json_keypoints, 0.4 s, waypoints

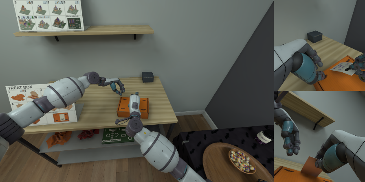R 695 16 154, 84 3 -54, 54 -19 82, 0, tips 21 48 153, 29 63 155, 6 65 154. L 775 114 147, -18 -50 -85, -91 40 -4, 16, tips 22 -40 153, 30 -76 155, 6 -76 155. Base. Camera 130 -2 705, 76 -1 -65, -1 -100 0
{"right": {"points": [593.7, 12.8, 219.3, 689.3, 18.3, 146.2, 700.0, 14.6, 162.7], "thumb": [21.4, 48.1, 152.6], "index": [29.1, 63.2, 154.6], "middle": [6.0, 65.5, 153.8]}, "left": {"points": [796.5, 173.9, 248.9, 758.8, 121.5, 146.1, 791.7, 107.0, 147.7], "thumb": [21.8, -40.0, 153.5], "index": [29.7, -76.2, 154.9], "middle": [5.6, -76.5, 154.8]}, "base": [0.0, 0.0, 0.000]}

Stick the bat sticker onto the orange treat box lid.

{"right": {"points": [580.7, 14.0, 198.8, 676.2, 19.5, 125.7, 686.9, 15.7, 142.1], "thumb": [22.4, 59.3, 148.2], "index": [29.4, 56.5, 151.8], "middle": [6.3, 61.2, 151.8]}, "left": {"points": [790.2, 147.9, 241.1, 747.7, 96.5, 139.7, 779.2, 79.1, 141.8], "thumb": [21.8, -39.7, 153.6], "index": [29.7, -76.1, 154.9], "middle": [5.6, -76.2, 154.4]}, "base": [0.0, 0.1, 0.000]}
